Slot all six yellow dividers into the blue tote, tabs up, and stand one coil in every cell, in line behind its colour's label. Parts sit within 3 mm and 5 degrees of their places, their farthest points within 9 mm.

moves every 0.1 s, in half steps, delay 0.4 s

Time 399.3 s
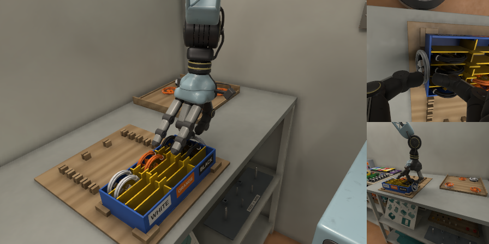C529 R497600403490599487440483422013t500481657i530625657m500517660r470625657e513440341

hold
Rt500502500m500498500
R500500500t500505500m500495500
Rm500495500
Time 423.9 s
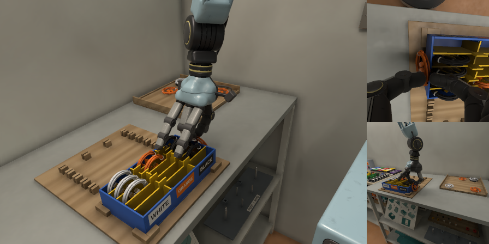C529 R498600403490599487442483420005t500484658i530615664m500512660r470616664e537432363

R503430499498514499500i500492505r500492505
R495440494497524501500i500492504r500492505e529476455
R492454490499534502500t500508496i500493504r500491504e522480457
R490464483499538502500i500494503
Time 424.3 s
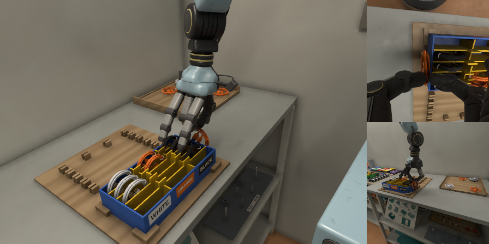C529 R499591404490599487441484421004t500484658i530606670m500512660r470606670e543427357

R489468478499540502500
R483472471499540502500
R480474469499542502500
R477478462499540502500
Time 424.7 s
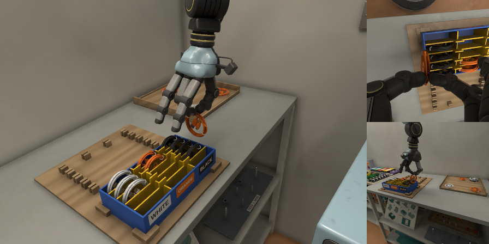C529 R498580402487599489426483436004t500485658i530597675m500512660r470596675e549423349

R476482461499540502500
R474484460499540502500
R474486457499542502500
R472490456501540503500
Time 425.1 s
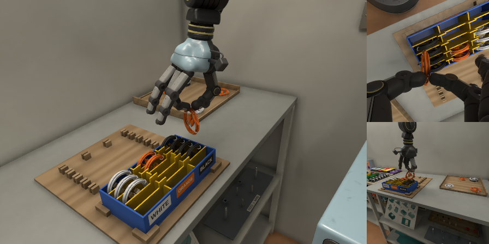C529 R494575396483598493410482460004t500485658i530595676m500512660r470595676e553420341

R472492456501540503500
R474496457499540502500
R475500458499542502500
R476504461499542502500
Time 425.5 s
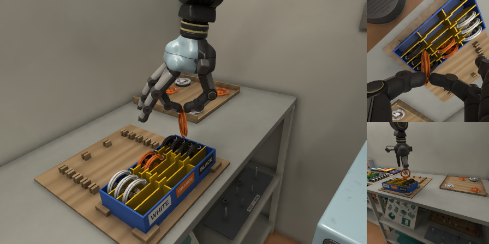C529 R488572388481598498403481487004t500485658i530595676m500512660r470595676e556418335

R476504464499540502500
R480508469499540502500
R482512473501540503500e480504469
R487516476501542503500e474506467
